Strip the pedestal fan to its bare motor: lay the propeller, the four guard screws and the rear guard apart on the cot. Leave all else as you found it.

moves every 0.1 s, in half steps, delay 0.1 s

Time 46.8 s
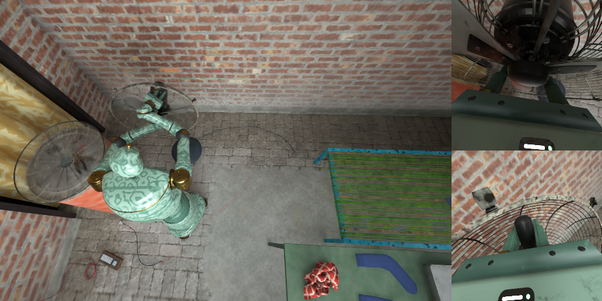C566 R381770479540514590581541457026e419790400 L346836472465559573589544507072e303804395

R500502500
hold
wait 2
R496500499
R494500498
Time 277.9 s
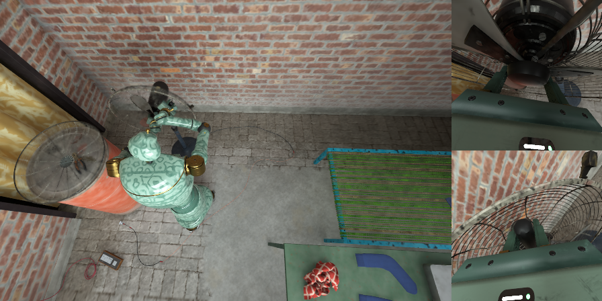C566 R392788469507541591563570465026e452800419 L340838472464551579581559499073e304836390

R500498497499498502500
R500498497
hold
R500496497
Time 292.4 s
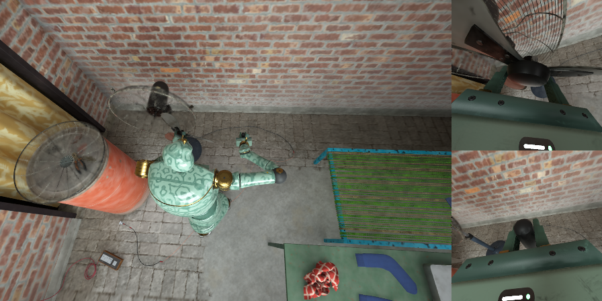C566 R528832423500543590600500500026e573782323 L406838431480551584579559483073e359849368

B488454472
B488454473
B488456474
B489458475
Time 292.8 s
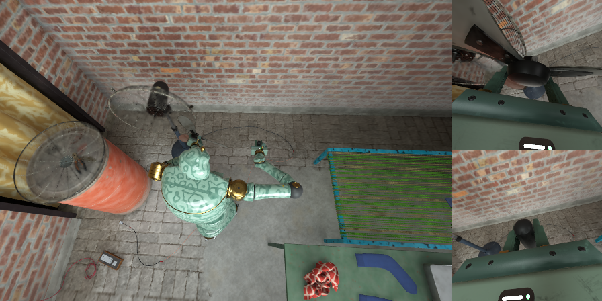C566 R552832408507543590600500492026e587782307 L431838424486551585577559477073e376849366

B490460476
B491464478
B492468481
B493471483
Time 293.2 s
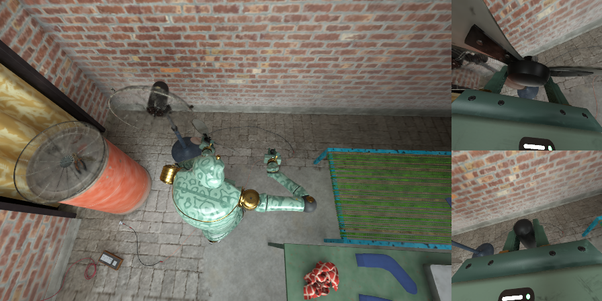C566 R576832391514543589599501485026e605782285 L456838416492551586575559472073e400849361

B494475486
B495481488
B496486491
B497490494
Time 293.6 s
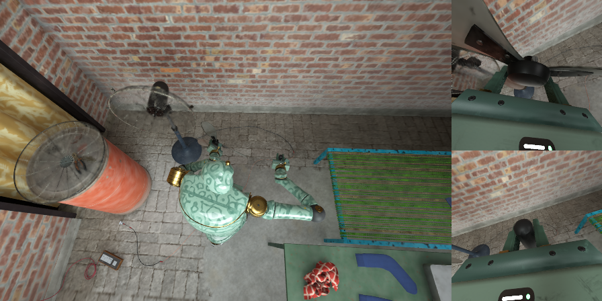C566 R587832381517543589598501481026e612782274 L469838411495551586574559469073e410849359

hold
hold
B502500499
B503500498
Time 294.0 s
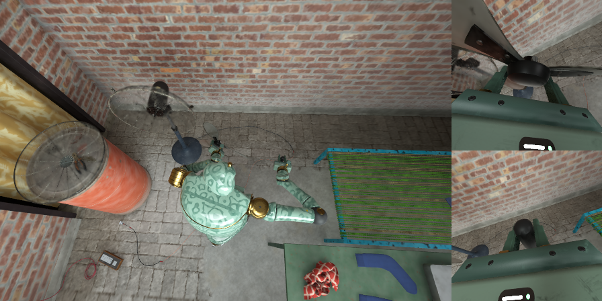C566 R588831380518543589598500480026e613782273 L470838411496551586574559468073e411849358

B504500497
B506500496
B507500494
B508500493
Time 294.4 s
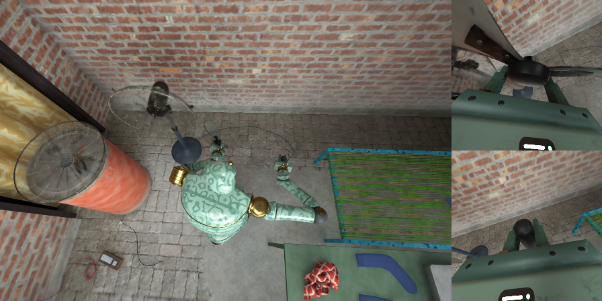C566 R590831381519543589598500479026e614782274 L472838413497551586574559467073e413849361

B509500492
B511500491
B512500490
B513500490
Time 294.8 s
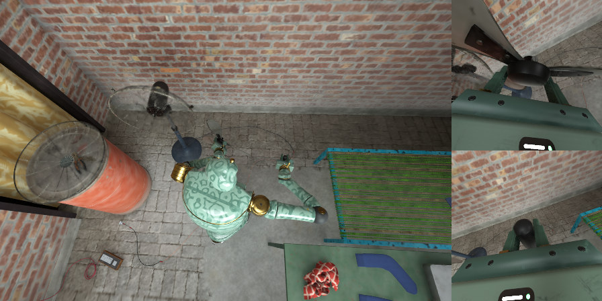C566 R594831382521543588597500477026e615782274 L477838417499551586573559466073e417849367

B514500489
B515500487
B516500486
B517500486
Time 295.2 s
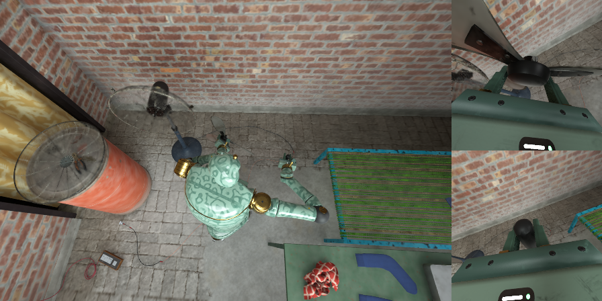C566 R600831383524543587596500473026e616782275 L484838423503551586572559463073e422849375

B519500485
B520500483
B521500482
B522500482
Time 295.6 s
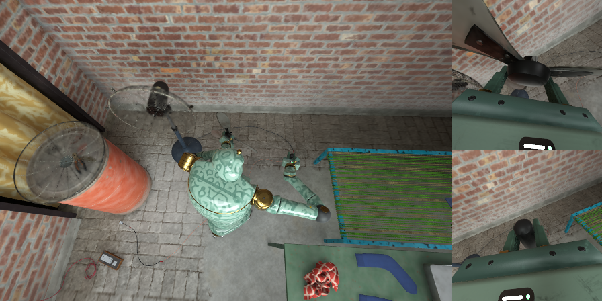C566 R608831385529543586595500468026e619782276 L494838430507551586570559459073e429849386

B523500481
B524500480
B524499480
B525499479
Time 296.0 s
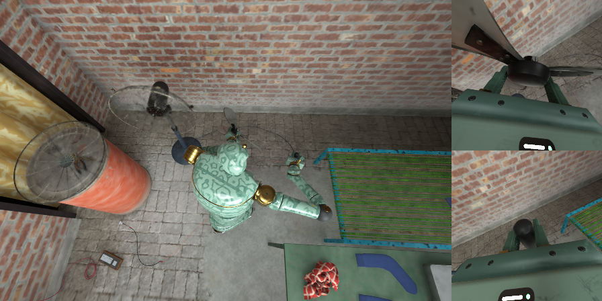C566 R616831386533543584593500463026e621782277 L504838438511551585567559456073e436849395

B527500478
B528500477
B528500477
B529500476
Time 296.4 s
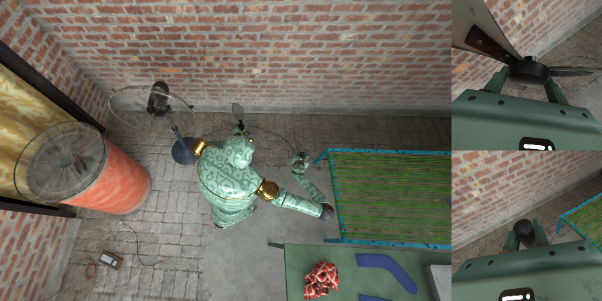C566 R628832388539543581590500456026e625782278 L521838447518551584564559451073e451849411

B530499475
B530499475
B531500475
B532500474
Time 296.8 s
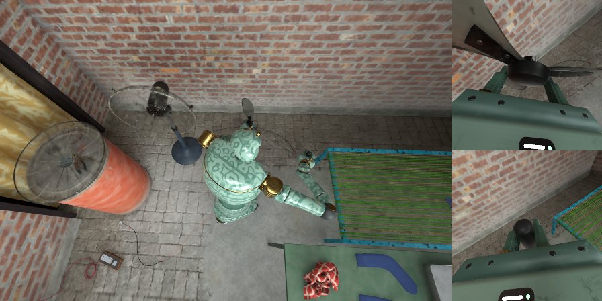C566 R638832388545543579587500451026e627782278 L535838454523551583560559447073e461849421

B532499473
B532499473
B533499472
B534500472
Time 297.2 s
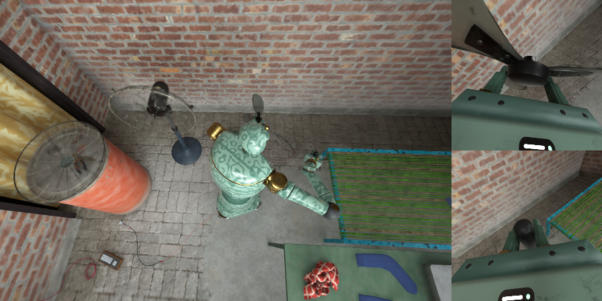C566 R653832387552543574582500443026e632782279 L556838462531551580555559441073e482849438

B534500472
B534499472
B535499471
B535499471
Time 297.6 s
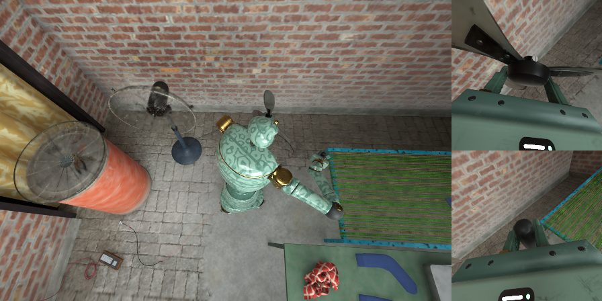C566 R666831385558543570577500436026e636782279 L577838468538551577550559437073e500849450

B535499471
B535500471
B536500470
B535499471
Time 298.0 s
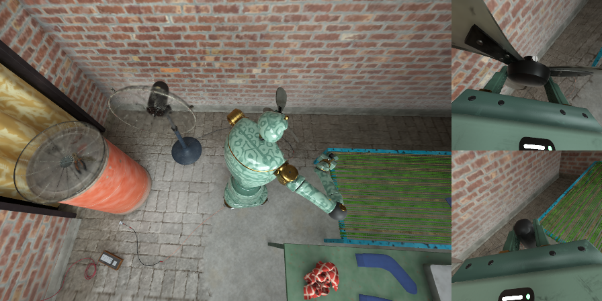C566 R679831382564543564571500429026e641782279 L598838473544551574544559432073e520849462

B535499471
B535499471
B536499470
B536500471
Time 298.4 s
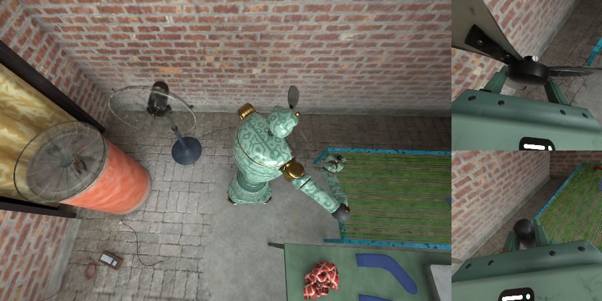C566 R693831377569543558564500423026e645782278 L620838475551551569538559429073e541849471

B535500471
B535499471
B534499471
B534499471
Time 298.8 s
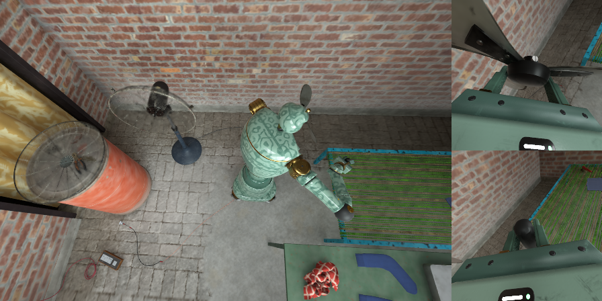C566 R704831372574543553558500419026e648782277 L639838476556551565532559426073e557849477

B534500472
B534500473
B533499473
B532499473
